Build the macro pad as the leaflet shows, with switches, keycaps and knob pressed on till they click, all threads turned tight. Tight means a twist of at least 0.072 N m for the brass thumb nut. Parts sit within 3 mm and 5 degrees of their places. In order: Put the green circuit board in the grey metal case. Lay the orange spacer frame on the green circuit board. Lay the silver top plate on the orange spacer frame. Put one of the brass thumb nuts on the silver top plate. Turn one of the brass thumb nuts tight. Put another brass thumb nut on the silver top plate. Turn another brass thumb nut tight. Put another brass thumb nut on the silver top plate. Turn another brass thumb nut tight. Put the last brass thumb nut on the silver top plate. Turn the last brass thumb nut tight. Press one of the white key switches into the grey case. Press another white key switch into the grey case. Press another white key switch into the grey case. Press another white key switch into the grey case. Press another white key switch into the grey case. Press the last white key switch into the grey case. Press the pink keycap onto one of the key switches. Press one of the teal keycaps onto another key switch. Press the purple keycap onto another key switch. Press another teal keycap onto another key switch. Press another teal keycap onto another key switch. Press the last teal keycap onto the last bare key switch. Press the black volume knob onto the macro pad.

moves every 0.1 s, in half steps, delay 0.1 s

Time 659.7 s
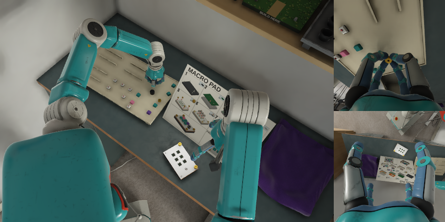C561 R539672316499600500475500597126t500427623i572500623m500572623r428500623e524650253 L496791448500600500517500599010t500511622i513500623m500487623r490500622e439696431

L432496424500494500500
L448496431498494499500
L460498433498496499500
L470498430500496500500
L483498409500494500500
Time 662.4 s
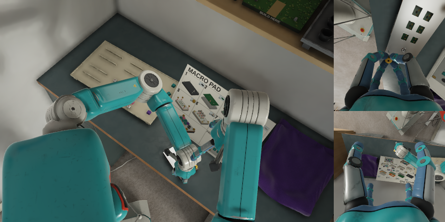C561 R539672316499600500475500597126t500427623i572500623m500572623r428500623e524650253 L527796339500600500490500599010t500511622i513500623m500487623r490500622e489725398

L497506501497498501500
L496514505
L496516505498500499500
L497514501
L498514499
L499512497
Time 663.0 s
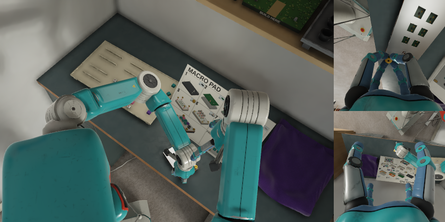C561 R539672316499600500475500597126t500427623i572500623m500572623r428500623e524650253 L526799339500600498489502599010t500511622i513500623m500487623r490500622e487726399

L498506499
hold
hold
hold
L498496499499550502500t500491495m499514492
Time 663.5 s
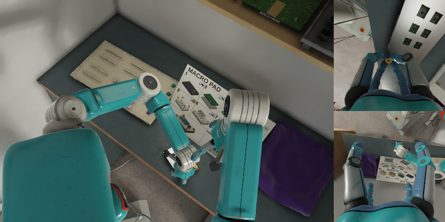C561 R539672316499600500475500597126t500427623i572500623m500572623r428500623e524650253 L526801339500600498489502599010t500511622i512500623m500487623r489500623e487728398

L498496499499600502500t500490495i486500492m499515492r511500494e517472499
L498496499500620500500m499515491
L498496499500620500500m499515492
L497496501499622502500m499515492
L497496501499622502500
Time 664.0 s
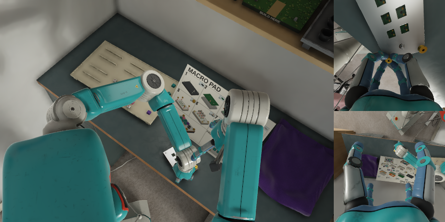C561 R539672316499600500475500597126t500427623i572500623m500572623r428500623e524650253 L526801339499600499564502577010t500511623i512500622m500488622r489500623e491722397

L497496501500622500500e517470493
L497496501500622500500i487500493m499515491
L499496504500622500500
L499496504500622500500m499515491r512500493
L499496504502622501500m499515491
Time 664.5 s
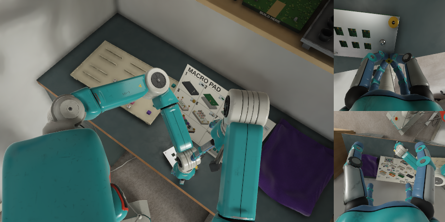C561 R539672316499600500475500597126t500427623i572500623m500572623r428500623e524650253 L526801339498600500597502476010t500511623i512500622m500488622r489500623e495715395

L499496502502622501500m499515491
L499496502500622500500i488500494m498515492
L499496502500620500500m498515492
L501496503500622500500m498515492r512500494e514472490
L501496503500622500500m498515492
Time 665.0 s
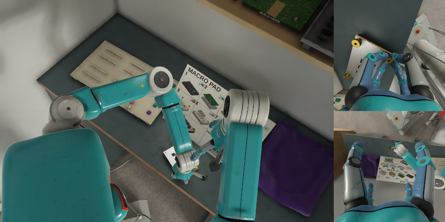C561 R539672316499600500475500597126t500427623i572500623m500572623r428500623e524650253 L526801339500600502521502402010t500511623i512500622m500488622r489500622e498710394

L501496503500622500500t499489494m498515492
L499496502500622500500m498515492
L499496502500622500500i487500493m498515492
L500496500502622501500m498515492
L500496500500622500500m498515492
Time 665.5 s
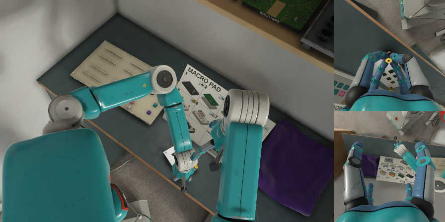C561 R539672316499600500475500597126t500427623i572500623m500572623r428500623e524650253 L526801339502600500421502439010t500511623i512500623m500488622r490500622e500704392

L500496500500622500500m498515492
L500496500500622500500m498515491
L499498497499622502500t500492496i490500495m498512494r508500496
L499498497499622502500t500497499i496500499m499504498r503500499e509484486
L498496499500606500500t500501500i501500500m500499500r499500500
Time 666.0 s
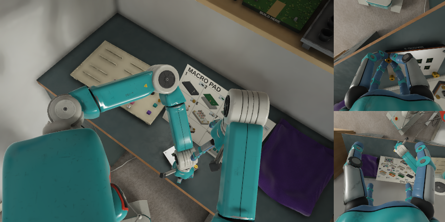C561 R539672316499600500475500597126t500427623i572500623m500572623r428500623e524650253 L526801340501600499410502544010t500511623i512500623m500488623r489500623e502699389

L498496499500522500500t500502500i502500500m500498500r498500500
L496498499500432500500t500503499i503500499m500497499r497500499
L498498499501388498500t500503500i504500500m500497500r497500500
L498498499501380498500i503500500m500498500r498500500e496512505
L498496499500378500500t500502500i501500500r498500500
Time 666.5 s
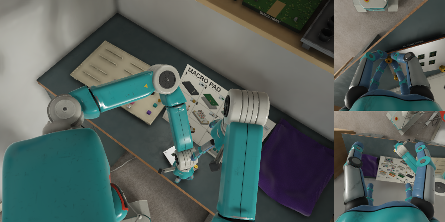C561 R539672316499600500475500597126t500427623i572500623m500572623r428500623e524650253 L526801340502600499409502542016t500514623i515500623m500484622r486500623e502699389

L498498499500378500500t500502500r498500500
L500498500501378498500
L500496500501378498500m500499500
L498496499500378500500
L498498499500378500500e494518505
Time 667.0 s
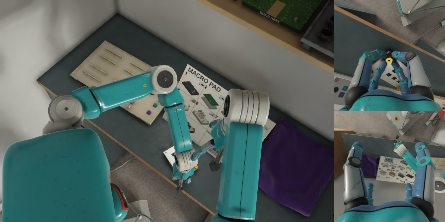C561 R539672316499600500475500597126t500427623i572500623m500572623r428500623e524650253 L526801340502600501423502436020t500517623i517500623m500484623r484500623e500704392

L500498500501378498500
L499496497501380498500
L498496499501380498500
L500498500501378498500
L500498500501378498500
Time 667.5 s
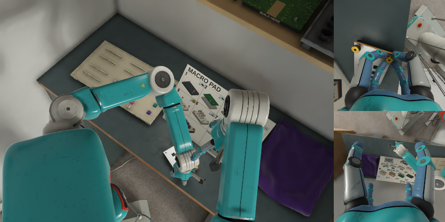C561 R539672316499600500475500597126t500427623i572500623m500572623r428500623e524650254 L526801339500600502534502406021t500517623i517500623m500483623r483500623e497711394

L498498499500378500500e489520507
L498498499500378500500
L498496499501378498500
L498498499501380498500
L500496500501378498500e487520507
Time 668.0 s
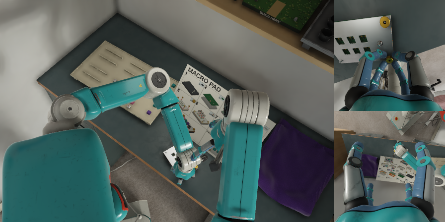C561 R539672316499600500475500597126t500427623i572500623m500572623r428500623e524650253 L526801339498600501598502479021t500517623i517500623m500483623r483500623e495716396

L500496500501378498500
L498498499501378498500
L498498499500380500500
L498498499500378500500e486524504
L500498500501378498500
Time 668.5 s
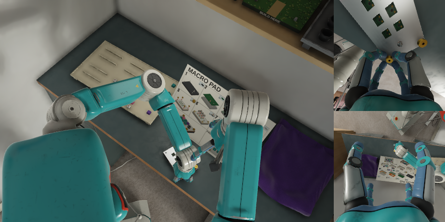C561 R539672316499600500475500597126t500427623i572500623m500572623r428500623e524650253 L526801339498600499562502579021t500517623i517500623m500483623r483500623e491722398

L498498499501386498500
L498496499500428500500
L499496497500474500500
hold
hold
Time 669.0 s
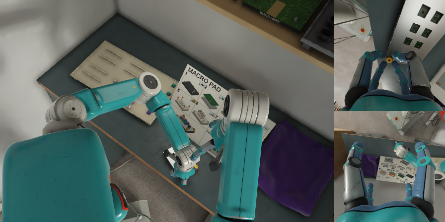C561 R539672316499600500475500597126t500427623i572500623m500572623r428500623e524650253 L526801339500600498489502599021t500517623i517500623m500483623r483500623e488727398

Lt500496500i496500500m500503500r504500500
L501496498t500495500m500504500
Lt500495500i496500500r504500500
L501496498500508500500t500499500i495500500m500504500r505500500
L499496497500550500500t500500499i500500499m500504500r505500500
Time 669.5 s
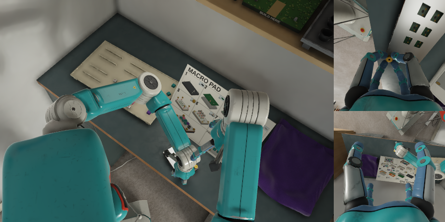C561 R539672316499600500475500597126t500427623i572500623m500572623r428500623e524650253 L527801339499600498490502599014t500514624i514500623m500486623r487500623e488727398

L499496497500594500500i500500499m500504500r505500500
L500498500499616502500m500505500r500500499
L500498500499620502500m500505500r500500499e521468492
L498498499500620500500t500497499i496500498m500503498r505500498
L497498501500622500500t500494497i490500495m500509494r511500495
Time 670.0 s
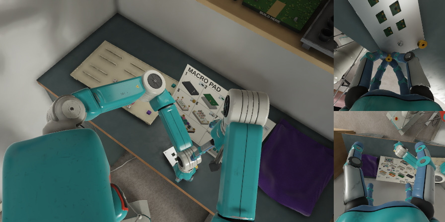C561 R539672316499600500475500597126t500427623i572500623m500572623r428500623e524650253 L527801339498600499572502570012t500514623i516500623m500489624r489500623e491721397

L499498502499622502500t500491495i485500492m500514491r516500492
L499496502499622502500t500491495i484500492m500515491r515500491
L501496504500622500500t500492496
L499496502500622500500r514500492
L499496502500622500500e513474493
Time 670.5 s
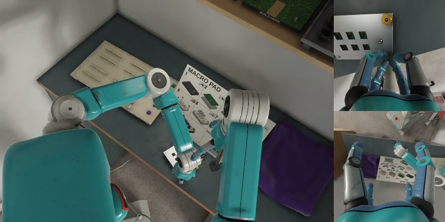C561 R539672316499600500475500597126t500427623i572500623m500572623r428500623e524650253 L526801339498600501594502466009t500512622i514500623m500490623r492500622e495715395

L499496502500622500500m500514492
L500496500500622500500
L500496500499622502500
L501496498499622502500
L501496498498622499500e511476491
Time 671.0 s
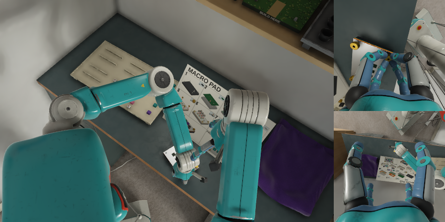C561 R539672316499600500475500597126t500427623i572500623m500572623r428500623e524650253 L526801340500600502509502400008t500512622i515500623m500490623r492500622e498709393

L499496496498622499500
L499496496497622501500
L498496493499622502500i484499492m501513493
L498496493499622502500
L496496492497622501500m501514492r515499491
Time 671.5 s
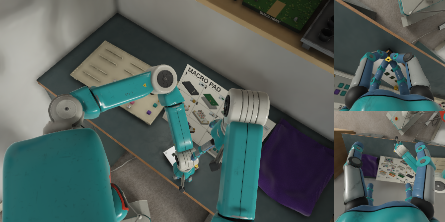C561 R539672317499600500475500597126t500427623i572500623m500572623r428500623e524650254 L527801340502600501415502448008t500511622i514500623m500490623r492500623e501704392

L495496494497622501500
L495496494499622502500e508482488
L495496494499622502500t500495497i488499494m501511494r511499493
L495498496499622502500t500498499i496500498m500504498r504500498
L497496497500606500500t500501500i501500500m500499500r499500500
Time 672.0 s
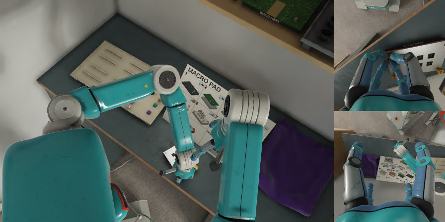C561 R539672316499600500475500597126t500427623i572500623m500572623r428500623e524650253 L527801340501600499416502555009t500512622i515500623m500490623r492500622e502699389

L496496499500522500500t500502500i502500500m500498500r498500500e504494493
L494498498500432500500t500503500i503500500m500497500r497500500
L496498499500388500500
L498498499501378498500i501500500
L500496500501378498500t500499500i499500500
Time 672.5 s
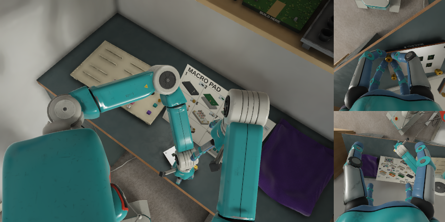C561 R539672316499600500475500597126t500427623i572500623m500572623r428500623e524650253 L526801339501600499405501532016t500515622i518500623m500486623r488500623e503699389

L498496499501378498500t500499500m500498500r498500500
L498498499501380498500m500497500r496500500
L499498497501378498500e494518506
L501496498501378498500
L500498500499378497500r499500500
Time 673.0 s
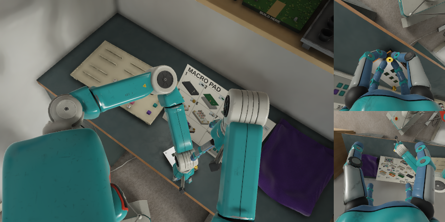C561 R539672316499600500475500597126t500427623i572500623m500572623r428500623e524650253 L526801339502600501431502428018t500515622i517500623m500483623r485500623e501704391

L500498500499378497500t500501500e491518510
L500498500500378500500
L501496498500380500500
L498498499501378498500
L497498501501378498500e492518506
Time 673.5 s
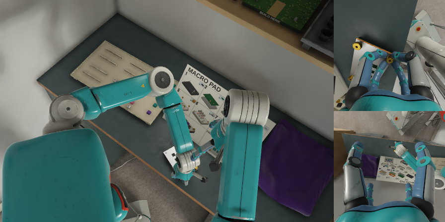C561 R539672316499600500475500597126t500427623i572500623m500572623r428500623e524650253 L527801339500600502534502406019t500516622i517500623m500483623r484500623e498709393

L498498499501376498500
L501496498500378500500r499500500
L501496498500378500500t500501501
L498498499501380498500
L498498499501380498500
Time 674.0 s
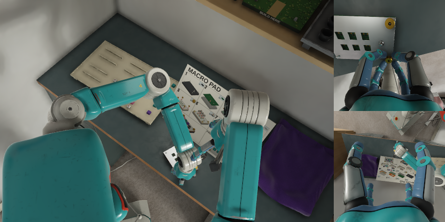C561 R539672316499600500475500597126t500427623i572500623m500572623r428500623e524650253 L527801339498600500600502490020t500516623i517500623m500483623r483500623e495715395

L498498499501378498500e487520507
L498498499500378500500
L500496500501380498500
L500496500501378498500
L498498499501378498500
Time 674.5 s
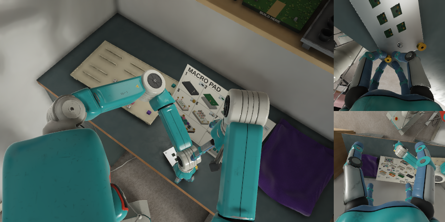C561 R539672316499600500475500597126t500427623i572500623m500572623r428500623e524650253 L527801339499600498542502591020t500517623i517500623m500483623r483500623e490723397

L498498499500386500500
L498498499500428500500e494512500
L498498499500472500500
hold
hold
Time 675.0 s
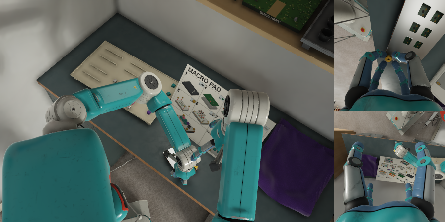C561 R539672316499600500475500597126t500427623i572500623m500572623r428500623e524650253 L527801339500600498488502599020t500517623i517500623m500483623r483500623e488726398

L498496499t500495500i496500500m500505500r504500500
L497496497i495500500r505500500
Lt500495500i495500500m500506500
L496498499500510500500t500499500i499500500m500506500r505500500
L496498499500550500500m500506499r505500500
L498498499500594500500m500501499r505500500
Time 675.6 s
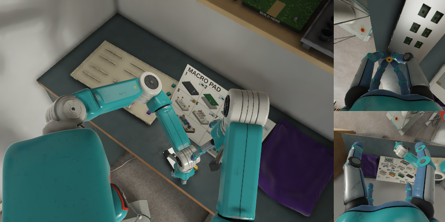C561 R539672316499600500475500597126t500427623i572500623m500572623r428500623e524650253 L526801339500600498491502600012t500514624i514500624m500488624r488500623e488726398

L498498499500616500500t500494497i494500497m500506496r504500497
L497498501499622502500t500490495i487500494m500511494r509500494
L497498501499622502500t500487494i482500491m500517491r514500491
L500496500500622500500i484500492r515500491
L500496500500622500500t500492497i489500495m500512494r510500495e518470491
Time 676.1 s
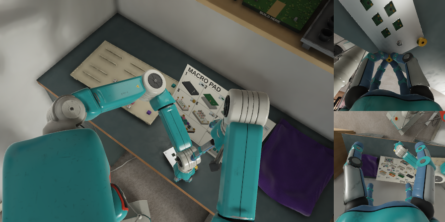C561 R539672316499600500475500597126t500427623i572500623m500572623r428500623e524650253 L526801339498600499579502561010t500512623i512500623m500489623r489500623e492720397

L500496500500622500500t500493496
L499496502500622500500t500492496i488500494m500513493
L500498500500622500500t500491495i486500493m500515492r512500493
L500498500500622500500t500490494i485500492m500516491r514500492
L500496500499622502500t500489494m500517490r515500491
